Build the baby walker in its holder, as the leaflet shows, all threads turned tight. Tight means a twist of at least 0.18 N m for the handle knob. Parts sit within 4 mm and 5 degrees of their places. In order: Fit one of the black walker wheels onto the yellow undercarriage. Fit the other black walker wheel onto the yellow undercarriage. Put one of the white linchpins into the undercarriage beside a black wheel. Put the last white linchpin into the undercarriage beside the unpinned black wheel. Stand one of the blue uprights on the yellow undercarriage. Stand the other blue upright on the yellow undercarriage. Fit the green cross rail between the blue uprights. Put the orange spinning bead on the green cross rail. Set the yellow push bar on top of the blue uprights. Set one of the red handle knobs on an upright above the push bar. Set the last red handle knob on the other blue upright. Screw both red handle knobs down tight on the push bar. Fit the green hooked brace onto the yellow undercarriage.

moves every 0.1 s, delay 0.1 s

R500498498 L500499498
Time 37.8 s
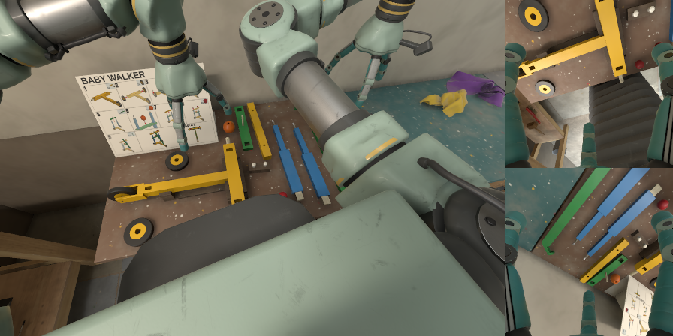C560 R568584362500600500407500463142t500418647i571541647m429541647e507546334 L465587330500600500593500537142t500582647i571459647m429459647e406537293

hold
R501497497500501499500
R503495496499503498500
R507492495498505496500
R510489493497507493500
R513486491496509491500e505509503
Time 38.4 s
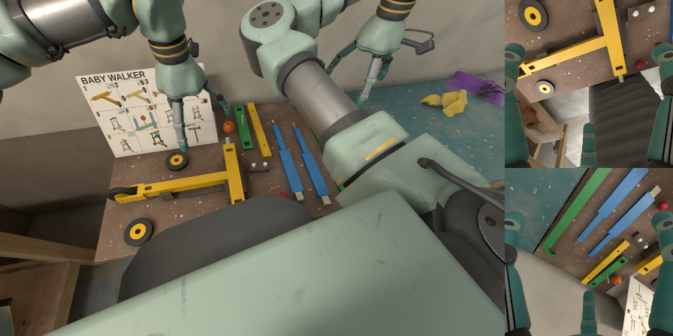C560 R569584361502600499406501465142t500418647i571541647m429541647e507546334 L465587330500600500593500537142t500582647i571459647m429459647e406537293

R516482488495511489500e505511503
R518478486494514487500e507513504
R519474484494517484500e507514504 L499498499
R519470482494519482500e509515505
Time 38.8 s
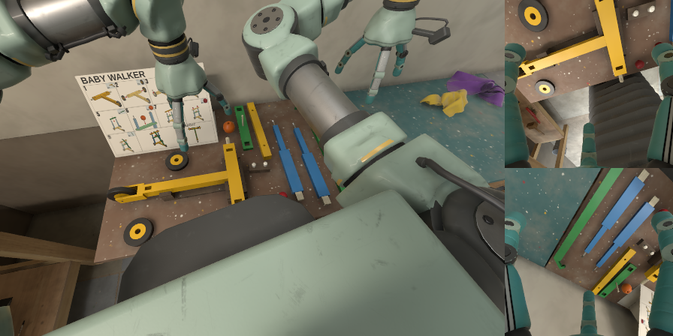C560 R574579358512599493403510476142t500418647i571541647m429541647e509548335 L465587330500600500593500537142t500582647i571459647m429459647e406537293

R518466479494521479500e508516504
R517462477495524477500e509516504
R515457476495526474500e510516504
R511453475496528471500e511518504
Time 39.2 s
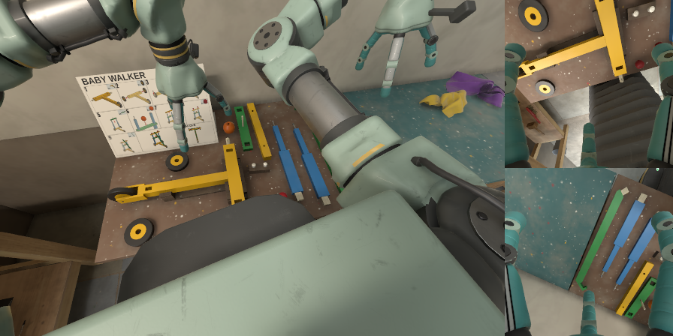C560 R581569352530594482405530497142t500418647i571541647m429541647e512553337 L465588330500600500593500537142t500582647i571459647m429459647e406537293

R505450475497530467500e512520504
R498448474499531464500e511522503
R490446474502532461500e513523503
R482445474504532458500e512523502
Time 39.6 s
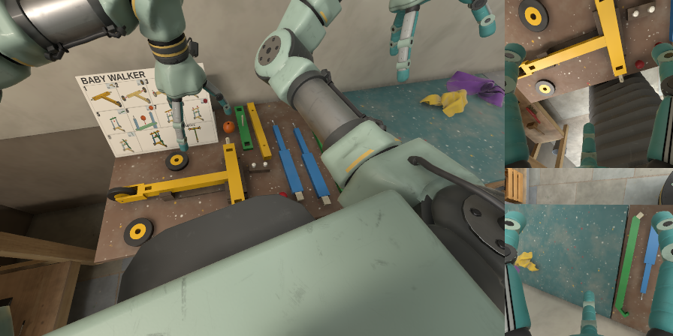C560 R584553344552578465424561523142t500418647i571541647m429541647e515559338 L465587330500600500593500537142t500582647i571459647m429459647e406537293

R473446475506532455500e514524502
R464449474507532452500e514525501
R454452470508533450500e516525501
R443456461507534450500e519525501
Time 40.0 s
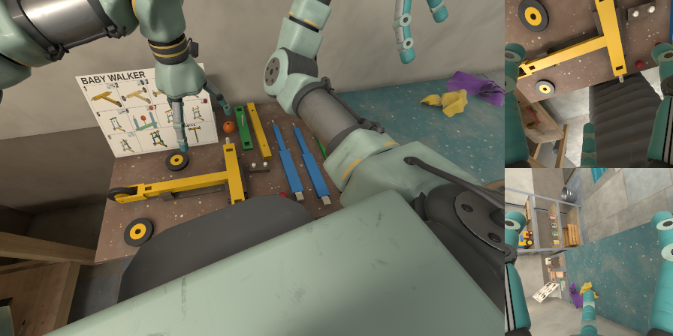C560 R578535336568551447473584547142t500418647i571541647m429541647e520566339 L465587330500600500593500537142t500582647i571459647m429459647e406537293

R433460448507537454500e523520502
R426464436508539461500e527508505 L500499498
R423469428513539471500e530488509
R426475427519537481500e530470511
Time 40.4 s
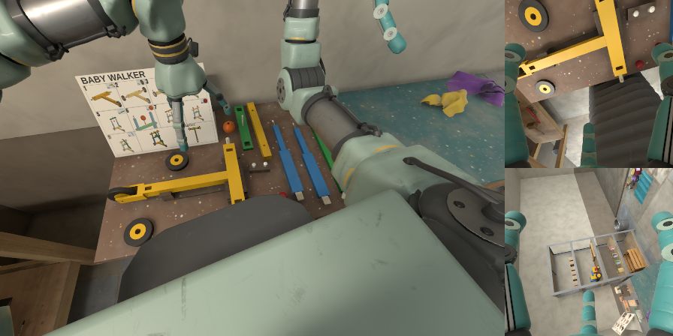C560 R558521321562521425537577552142t500418647i571541647m429541647e528573339 L465587330500600500593500537142t500582647i571459647m429459647e406537293

R430483430525534488500e532453512
R436494438529531493500e532446510
R440506448531529495500e536442507 Le500502500
R446518461532527498500e538445503
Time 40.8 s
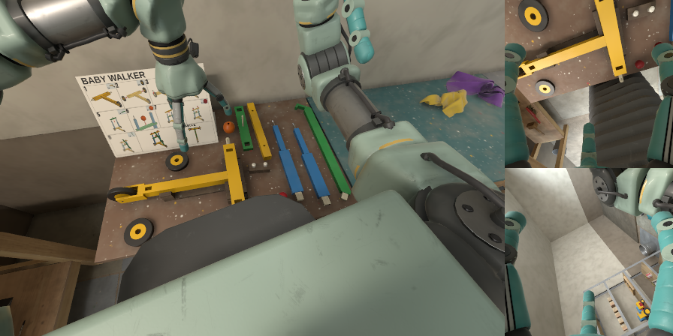C560 R534515299535531412569555547142t500418647i571541647m429541647e538561343 L465587330500600500593500537142t500582647i571459647m429459647e406537293

R452527474533525499500e540446499
R459533487533522501500e540450496
R467537499533520501500e542452492
R475538510532517502500e541457490
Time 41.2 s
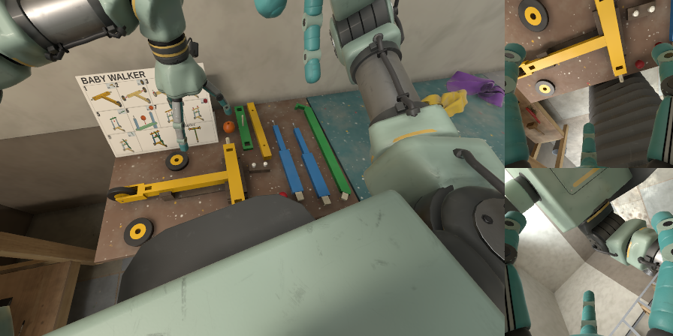C560 R517523290513560421584536541142t500418647i571541647m429541647e550544344 L465587330500600500593500537142t500582647i571459647m429459647e406537293

R483538519531515502500e542460487
R490535526530513501500e540463485
R497532530529511500500e539467484
R503529533527510500500e537472483
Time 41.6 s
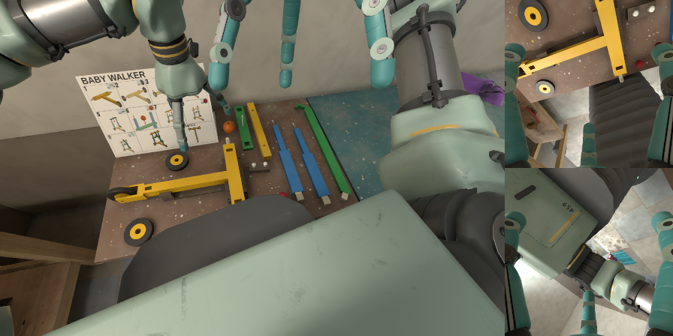C560 R510537296500583445590523536142t500418647i571541647m429541647e563531340 L465587330500600500593500537142t500582647i571459647m429459647e406537293

R507525534525508500500e535476483
R511522534523506499500e533480483
R514518532520505499500e529484484
R515516530518504498500e526486485
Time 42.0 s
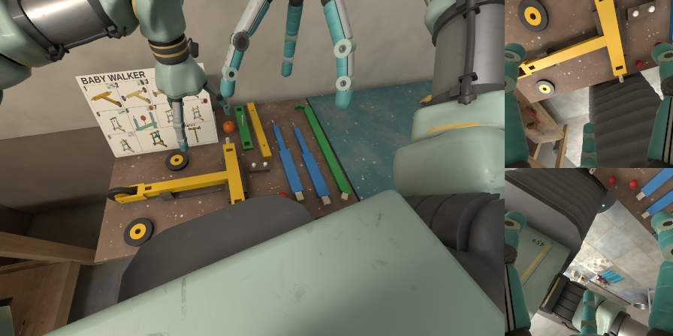C560 R511546308497595470594513532142t500418647i571541647m429541647e574522335 L465587330500600500593500537142t500582647i571459647m429459647e406537293

R516513527516503498500e524489486
R515511524514503498500e520490487
R514508520512502498500e517493489
R512506516510502498500e514494490
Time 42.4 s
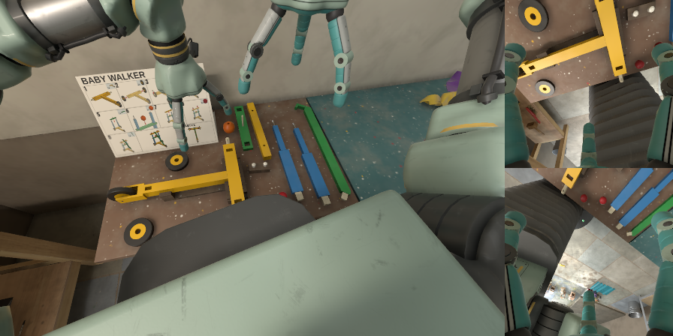C560 R516552318498599488595506530142t500418647i571541647m429541647e582518330 L465587330500600500593500537142t500582647i571459647m429459647e406537293

R511504512508501498500e511495492
R508503509506501499500
R505501506504500499500
hold
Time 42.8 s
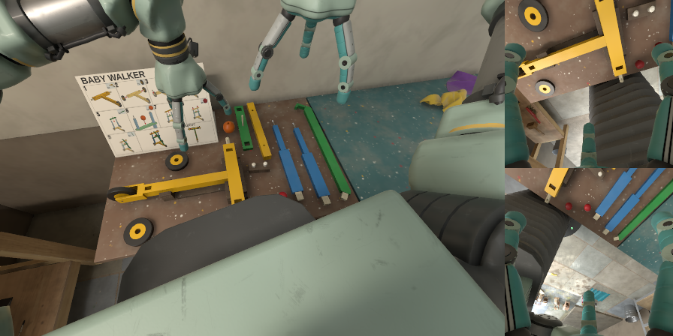C560 R520554323500600498596501529142t500418647i571541647m429541647e587516327 L465587330500600500593500537142t500582647i571459647m429459647e406537293

R501499500
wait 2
R499499498
hold
R498498497
R498498496
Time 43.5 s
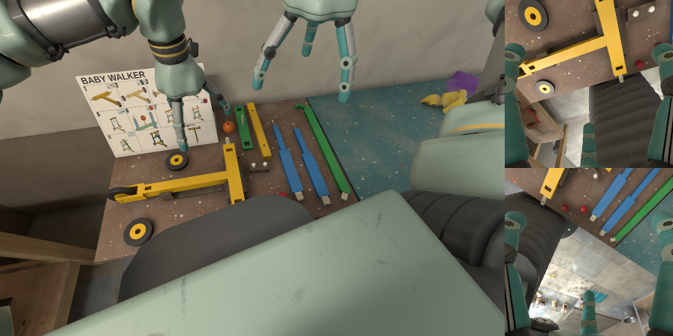C560 R521554325500600500596500529142t500418647i571541647m429541647e587516327 L464587330500600500593500537142t500582647i571459647m429459647e406537293

hold
hold
hold
hold
B498502500
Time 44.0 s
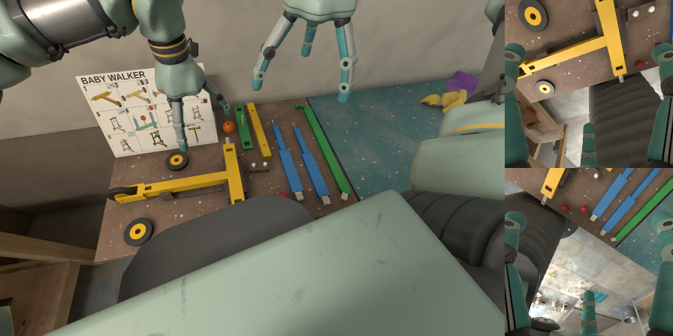C560 R521554324500600500596500529142t500418647i571541647m429541647e587516327 L465587330500600500593500537142t500582647i571459647m429459647e406537293

B492508502
B483517504
B474527507
B466535508
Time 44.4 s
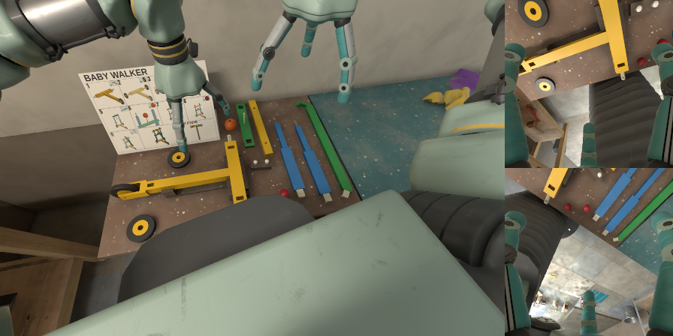C560 R520554323500600499596500528142t500418647i571541647m429541647e586516326 L464587329500600499593501537142t500582647i571459647m429459647e405537292

B459541510
B454546511
B451549512
B450550512
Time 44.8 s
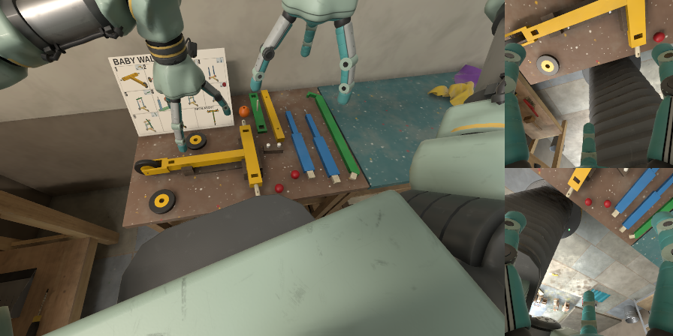C560 R520554323500600500596500529142t500418647i571541647m429541647e589515329 L464587330500600500593500537142t500582647i571459647m429459647e407537296

B451549512
B454546511
B459541510
B466535509
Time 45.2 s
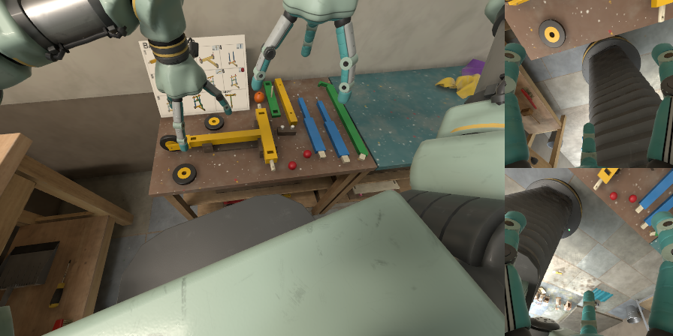C560 R521554324500600500596500529142t500418647i571541647m429541647e589516330 L465587331500600500593500537142t500582647i571459647m429459647e408537297

B474527507
B482518504
hold
hold
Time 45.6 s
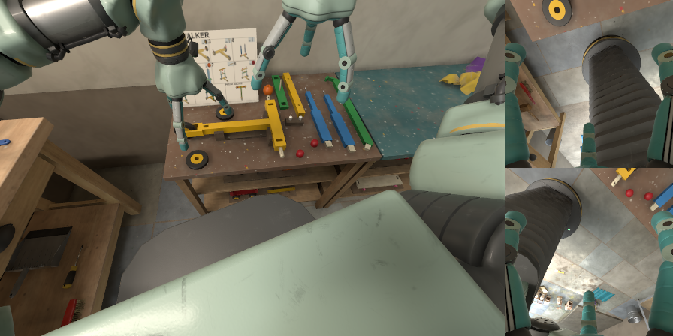C559 R521554325501600500596499529142t500418647i571541647m429541647e588516329 L465587331500600500593500537142t500582647i571459647m429459647e407537296

hold
hold
hold
hold
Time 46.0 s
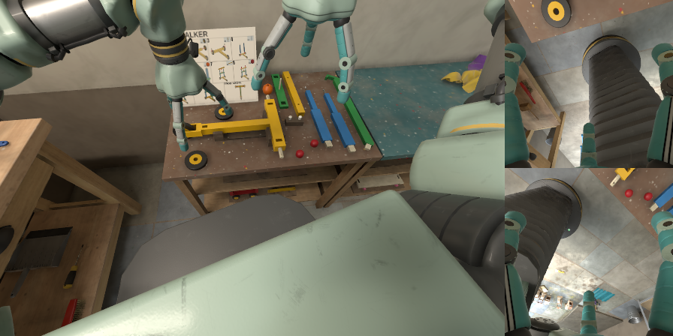C560 R520554324500600499596500529142t500418647i571541647m429541647e586516326 L464587330500600499593500537142t500582647i571459647m429459647e405537292

hold
hold
hold
hold
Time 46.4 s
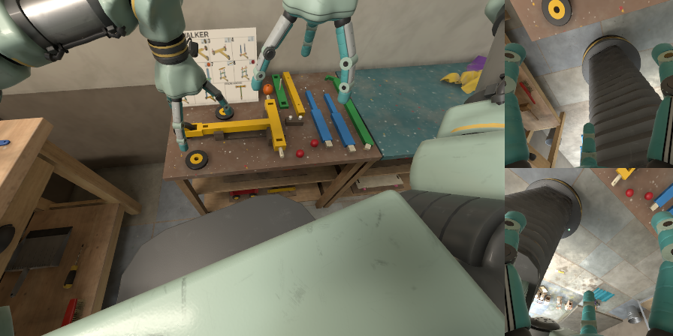C560 R521554324500600500596500529142t500418647i571541647m429541647e587516327 L465587331500600500593500537142t500582647i571459647m429459647e406537293

hold
hold
hold
L499504502500497500500t500497500i497502500m503502500
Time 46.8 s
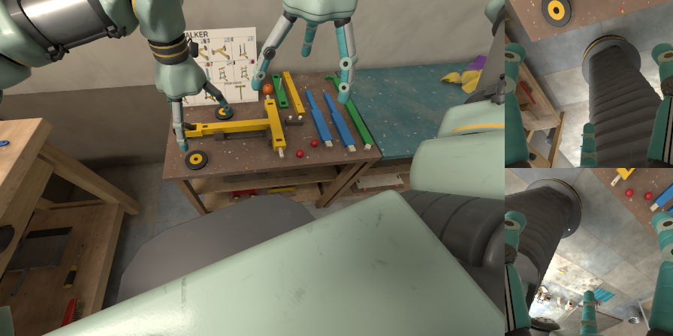C560 R521554324500600500596500529142t500418647i571541647m429541647e587516326 L464587330500600500593500537142t500582647i571459647m429459647e406537293

L498511507500493500500t500488500i490506500m510506500
L497524515500487500500t500488500i490506500m510506500
L495535521501480500500t500490500i490505500m510505500
L491548527501473500500t500494500i490505500m510505500
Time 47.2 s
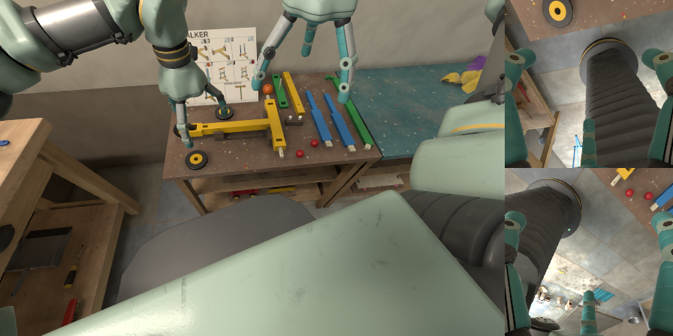C560 R521554324500600500596500529142t500418647i571541647m429541647e587516327 L464592334500600500590500544125t500570647i561465647m439465647e406539294

L487559531501467500500t500495500i496502500m504502500
L481567532501462500500t500495500i497502500m503502500
L476571530501460500500t500499500i497502500m503502500e505557501
L471573524501458500500t500494501i484510500m516510500
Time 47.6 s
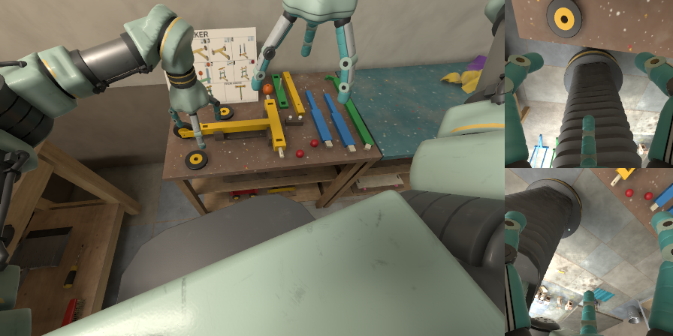C560 R521554324500600500596500529142t500418647i571541647m429541647e587516327 L460610344500600500568500573111t500564647i555468647m445468647e408552296

L468573518501457500500t500498500i499501500m501501500
L466572512501458500500t500494500i494504500m506504500
L467568508501461500500t500500499i507496499m493496499
L472560504500468500500
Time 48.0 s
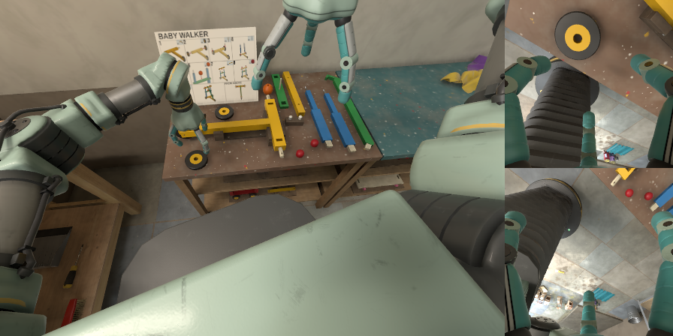C560 R521554324500600500596500529142t500418647i571541647m429541647e587516326 L450634350500600500527500596097t500559647i548473647m452473647e408570294

L478550501500475500500
L485536500500483500500t500501500
L492523499501490500500
L496511499
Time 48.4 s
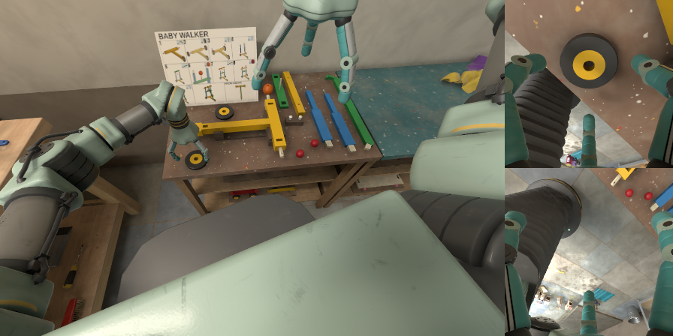C560 R521554324500600500596500529142t500418647i571541647m429541647e587516326 L443650351500600499499501600105t500561647i553470646m447470646e408582290

hold
hold
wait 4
L499497498
hold
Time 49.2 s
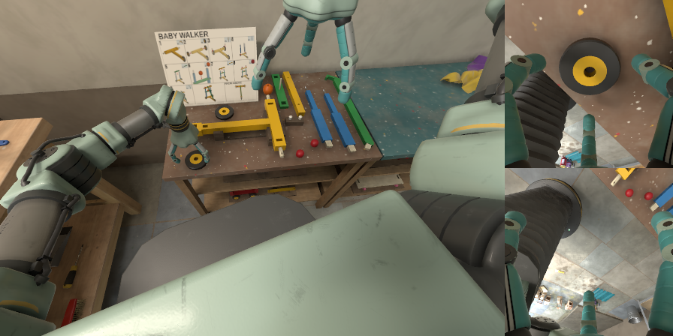C560 R521554324500600500596500529142t500418647i571541647m429541647e587516327 L443652351500600500497500600106t500561647i553470646m447470646e408584290

hold
L500498498
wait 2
L500501499
L500505499500499500500
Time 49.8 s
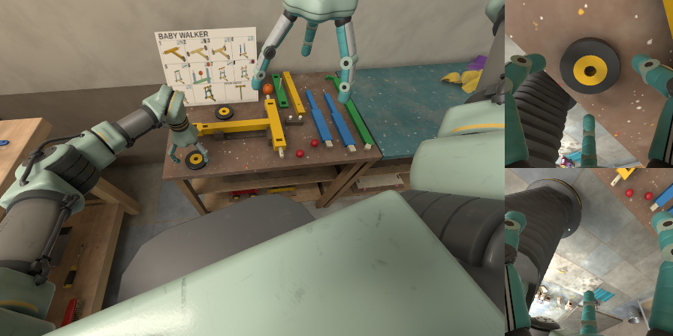C560 R521554324500600500596500529142t500418647i571541647m429541647e587516327 L443652351500600500497500600106t500561647i553470646m447470646e408584290

L500512499
L500518499
L500521499
L500521499
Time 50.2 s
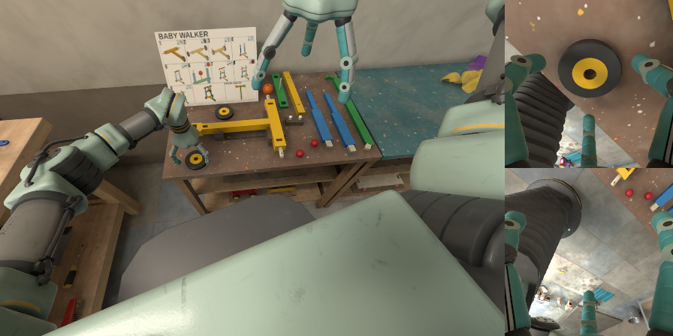C560 R521554324500600500596500529142t500418647i571541647m429541647e587516327 L443655351500600500496500600106t500561647i553470646m447470646e409585290

L500517499
L499512499
hold
hold
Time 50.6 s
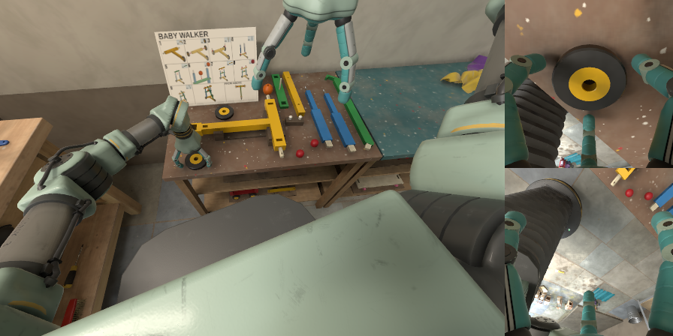C560 R521554324500600500596500529142t500418647i571541647m429541647e587516327 L443661351500600500496500600106t500561647i553470646m447470646e412589289

hold
hold
L500499498t500490500i492505500m508505500
Lt500486500i489506500m511506500
Li489506500m511506500
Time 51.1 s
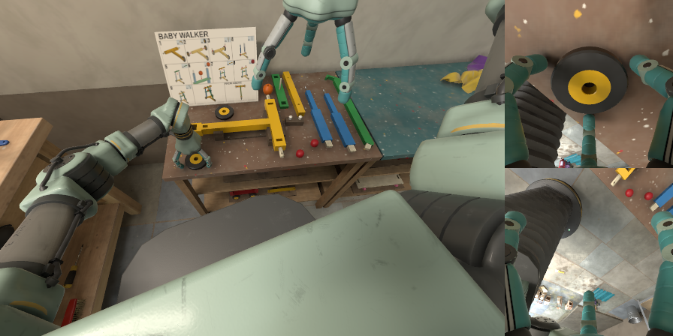C560 R521554324500600500596500529142t500418647i571541647m429541647e587516327 L443662351500600500496500600097t500556647i549472646m451472646e412589289

Lt500503500
Lt500504500i496502500m504502500
Lt500499500i492505500m508504500
Lt500494499i489506499m511506499
Lt500495500
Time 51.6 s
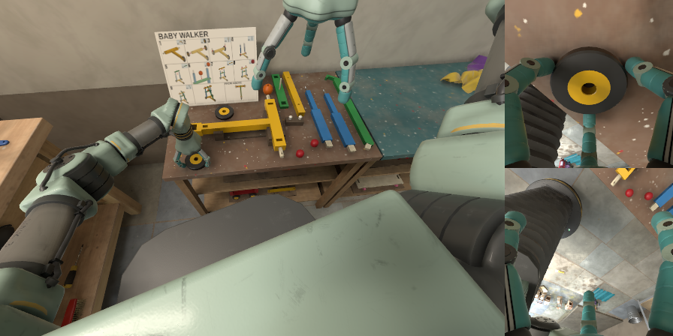C560 R521554324500600500596500529142t500418647i571541647m429541647e587516327 L443662351500600500496500600087t500554647i544475646m456475646e412589289

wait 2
L500495499i490504499e504502501
L500490499
L500482499
L499474498m511504499
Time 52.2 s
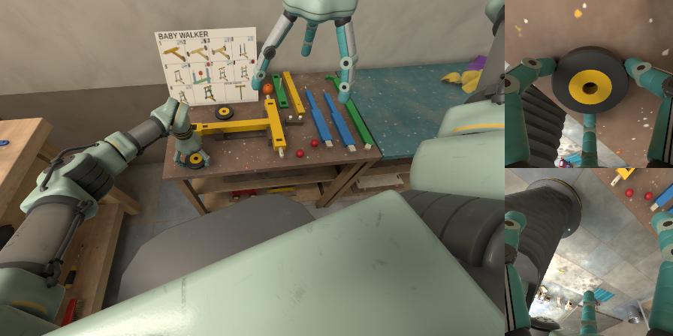C560 R521554324500600500596500529142t500418647i571541647m429541647e587516327 L443662351500600500496500600086t500553647i544476646m456476646e412590289

L499470498
L499472498
L500480498
L500488499
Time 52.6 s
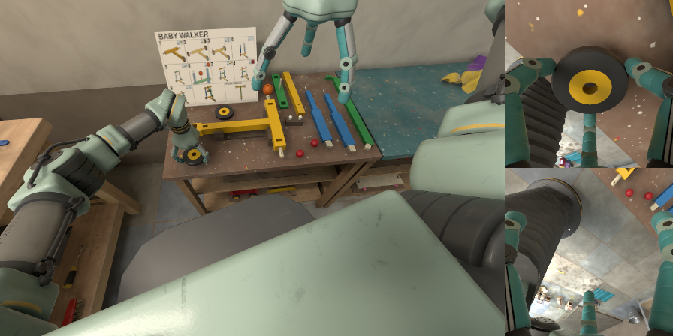C560 R521554324500600500596500529142t500418647i571541647m429541647e587516327 L443654351500600500496500600086t500553647i544476646m456476646e409585289

hold
hold
hold
R497503502499502502500t500504500i497498500m503498500 L502494498499501497500
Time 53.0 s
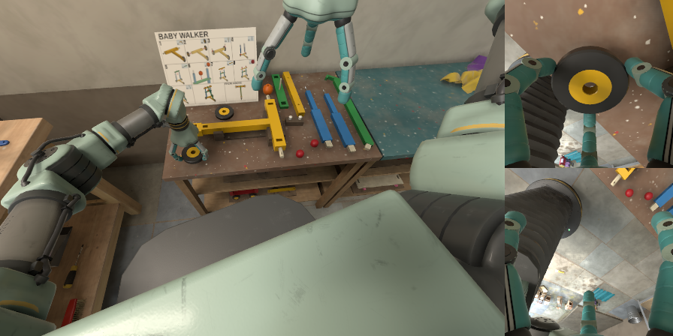C560 R521554324500600500596500529142t500418647i571541647m429541647e587516327 L443651351500600500496500600086t500553647i544476646m456476646e408584290

R493508506498504504500t500512500i490494500m510494500 L506489497498503493500
R487518514495508508500t500512500i490494500m510494500 L512481495496506487500
R482527520493511511500t500510499i491495499m509495499 L519475493494509480500
R476538528489515515500t500506500i491495500m509495500 L526467491492511472500
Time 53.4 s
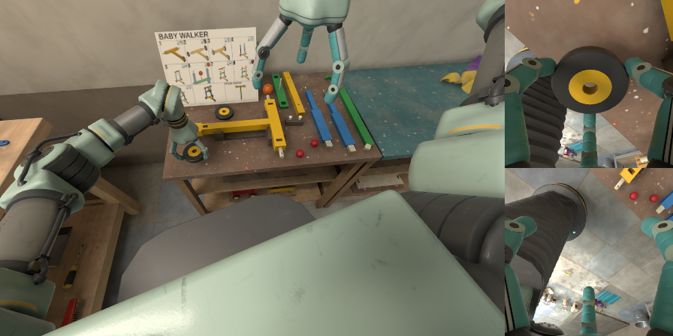C560 R518557327495600497597506524124t500430647i561535647m439535647e587519328 L446648351508600497500503600086t500553647i544476646m456476646e408583290

R471547533486518518500t500505500i490495500m510494500 L533460490491513466500
R468554537484521520500t500505500i490494500m510494500 L538456489491515461500m510504499
R466559537482522520500t500506500i490494500m510494500 L542454488492515458500
R466560533481521520500t500507500i490494500m510494500 L543455487494514457500
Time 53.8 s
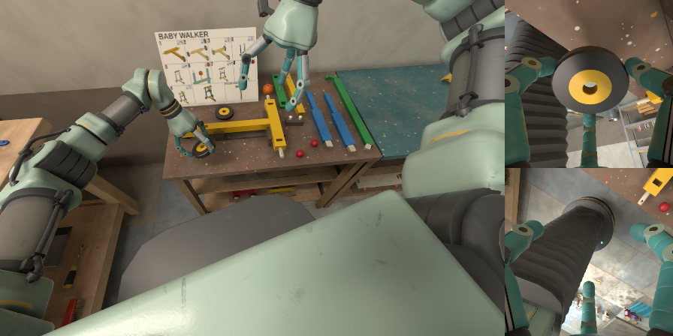C560 R509572337475595484597526502102t500437647i550529647m450528647e589535332 L457636347542589484517509598086t500553647i544476646m456476646e407581290

R466560528482520518500t500508500i490494500m510494500 L542457486495513458500
R468555521484517516500t500509500i490494500m510494500 L537461487496511462500
R471549514487513512500t500509500i490494500m510494500 L532467489497509467500
R476539507491509509500t500509500i489494500m511494500 L524475491498506475500
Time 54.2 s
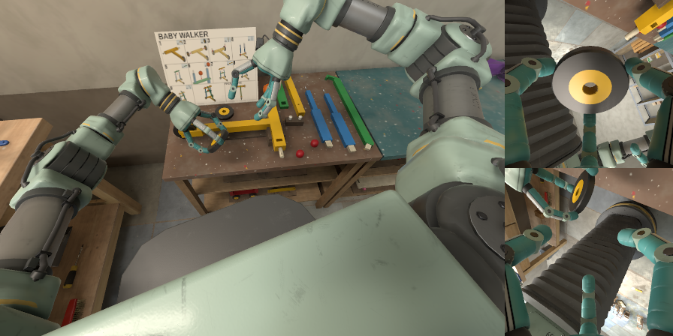C560 R497591346453584474588541475077t500447647i538522647m462522647e589554334 L471622343573562471534503594086t500553647i544476646m456476646e411583291

R480529501494505505500t500510500i490494500m510495500 L517482493499503482500i489503499
R486519497497503503500t500512500i495497500m505497500 L509489495
R490511496t500512500i496498500m504498500 L505494496500501495500
R495505496i499499500m501499500 L501497497
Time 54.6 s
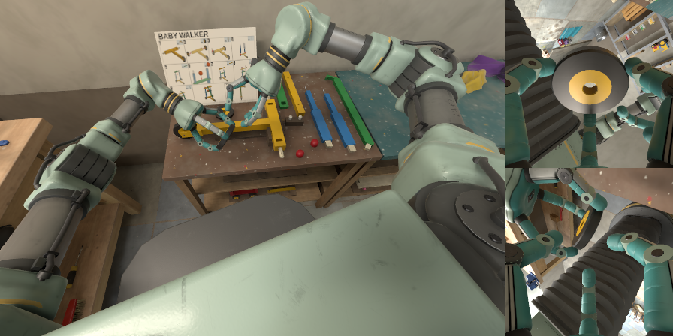C560 R491601347446579471583544467054t500460647i528516647m472516647e586563335 L477616342583546468538497592086t500553647i544476646m456476646e414586291

Rt500506499i490494497m510494497
Rt500503500i499500500m501500500 Li490504499
Rt500506499i494497498m506497498
Rt500502500i504502501m496502501
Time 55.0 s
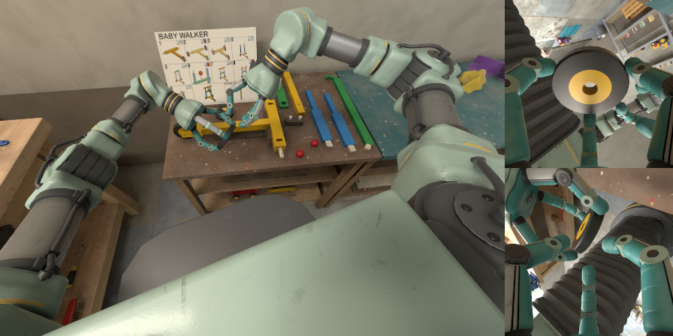C560 R490602347446579471583545467041t500468646i523513646m477513646e586565335 L477616342583545467539497592086t500553647i544476646m456476646e415586292

hold
Ri504502501m496502501
L500498497
R500498499 L500499496
hold
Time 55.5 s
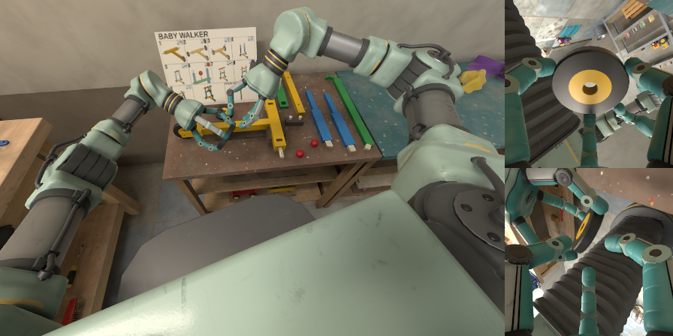C560 R490602347446579471583545467044t500470646i526515646m474515646e586565335 L477616342583545467539497592086t500553647i544476646m456476646e415586292

hold
L500498497
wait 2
R498501497
R497503496
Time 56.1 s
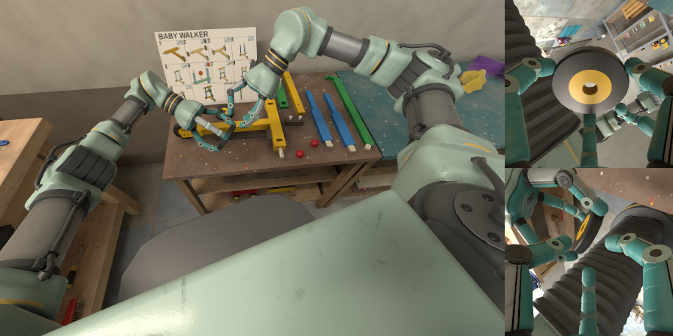C560 R491602347446579471583545467044t500470646i526515646m474515646e586564335 L477616341583545467539497592086t500553647i544476646m456476646e414586291

R493509493
R490513492500501500500
R487517491
R487517491
